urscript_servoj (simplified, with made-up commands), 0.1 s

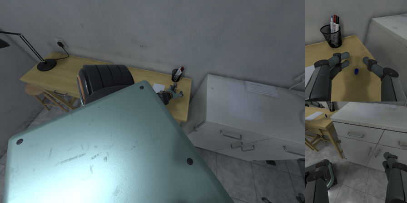R joints -1 45 89 95 -67 13, 497 -328 152, 37 70 -61, 90 -44 3, 126, tips 0 -75 146, 12 74 147, -12 74 147. L joints -23 19 110 -20 -36 136, 484 378 96, 81 27 -51, 32 -95 0, 32, tips 0 25 146, 12 -24 146, -12 -24 146. Torso joints 756. Camera 85 57 751, 25 44 -86, 87 -50 0
right: servoj([-0.0224, 0.7886, 1.5479, 1.6621, -1.1778, 0.2226])
right: rq_move(0)
right: set_thumb([0.000, -0.075, 0.146])
right: set_index([0.012, 0.074, 0.147])
right: set_middle([-0.012, 0.074, 0.147])
left: servoj([-0.3981, 0.3299, 1.9273, -0.3573, -0.6330, 2.3716])
left: rq_move(191)
left: set_thumb([0.000, 0.025, 0.146])
left: set_index([0.012, -0.024, 0.146])
left: set_middle([-0.012, -0.024, 0.146])
set_torso([0.756])

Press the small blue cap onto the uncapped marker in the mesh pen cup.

right: servoj([-0.0250, 0.7998, 1.5608, 1.6688, -1.1749, 0.2339])
left: servoj([-0.4005, 0.3369, 1.9414, -0.3489, -0.6454, 2.3688])
left: set_index([0.012, -0.024, 0.147])
left: set_middle([-0.012, -0.024, 0.147])
set_torso([0.745])
